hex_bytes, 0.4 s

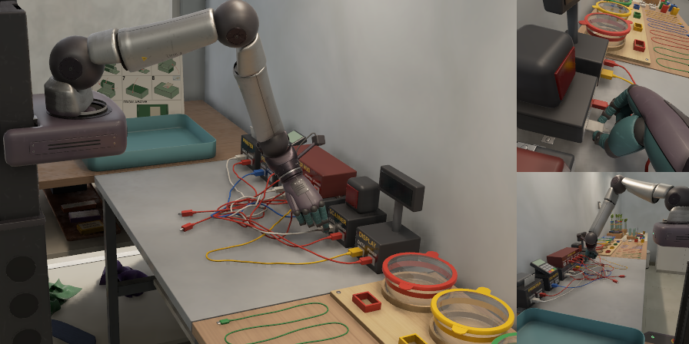R 185 765 1645, 40 90 16, 29 4 -96, 4, tips 14 35 124, 15 61 125, 7 45 62, -11 43 56, -22 42 51. Base. Camera 799, 1 36 93, 100 -4 0

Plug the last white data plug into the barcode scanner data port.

8037FF806800800800DAD7D26F08367E49068368017F38418027E48288067ED823800800800
